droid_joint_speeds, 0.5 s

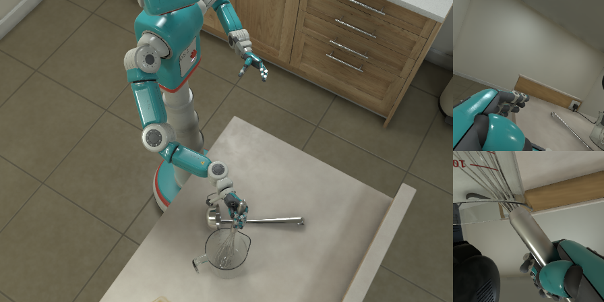R joints 46 41 -38 61 -38 -38 -25, 491 -395 1125, 37 -89 27, 89 27 -37, 0, tips 13 51 67, 15 33 71, 4 25 56, -6 21 43, -15 28 66. L joints -29 46 -12 131 40 4 70, 260 87 1076, 31 -94 -12, -95 -29 -13, 63, tips 10 8 81, 14 -69 82, 3 -70 83, -8 -70 80, -19 -69 68. Torso joints 502. Camera 718 -771 2390, -26 39 -88, 85 53 -1

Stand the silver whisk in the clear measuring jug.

[0.00, 0.00, 0.00, 0.00, 0.00, 0.00, 0.00, 0.13, -0.008, -0.116, 0.024, 0.001, 0.077, 0.016, -0.004, 0.055, 0.053, -0.006, 0.075, 0.073, -0.003, 0.068, 0.008, 0.00, 0.00, 0.00, 0.00, 0.00, 0.00, 0.00, 0.00, 0.000, 0.000, 0.000, 0.000, 0.000, 0.000, 0.000, 0.000, 0.000, 0.000, 0.000, 0.000, 0.000, 0.000, 0.000, 0.000]
